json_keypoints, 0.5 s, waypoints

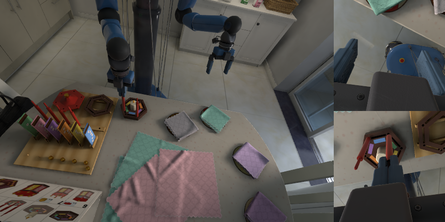R 476 -156 208, 0 -1 -100, -31 -95 1, 5. L 365 340 243, 26 0 -97, 0 -100 0, 94. Base. Camera 965 -120 768, -55 22 -81, 16 98 15
{"right": {"points": [475.9, -154.8, 328.3, 479.6, -144.1, 208.2, 471.9, -167.7, 208.4]}, "left": {"points": [333.5, 339.2, 358.8, 364.4, 282.5, 242.7, 364.8, 396.5, 243.0]}, "base": [0.0, 0.0, 0.000]}

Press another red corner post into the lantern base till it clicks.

{"right": {"points": [448.5, -61.2, 327.7, 451.3, -52.0, 207.7, 444.4, -70.7, 207.7]}, "left": {"points": [333.5, 339.4, 358.7, 364.5, 282.6, 242.7, 364.8, 396.6, 243.0]}, "base": [0.1, 0.0, 0.000]}
